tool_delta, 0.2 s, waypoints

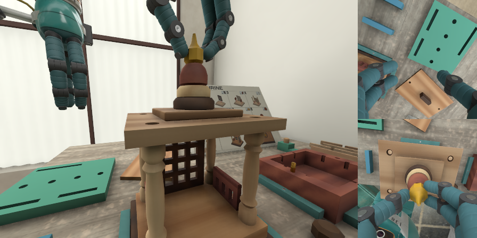R 18 -69 179, 0 100 0, 87 0 49, 17, tips 0 -18 144, 12 17 146, -12 16 146. L -194 -4 230, 0 100 0, -68 0 73, 55, tips 0 36 145, 12 -35 147, -12 -35 147. Base. Camera 199, 0 14 99, 100 0 0

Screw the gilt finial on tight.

R499500500500500474505t500497500i500502500m500503500 L500500500500500500501t500500500i500499500m500500500
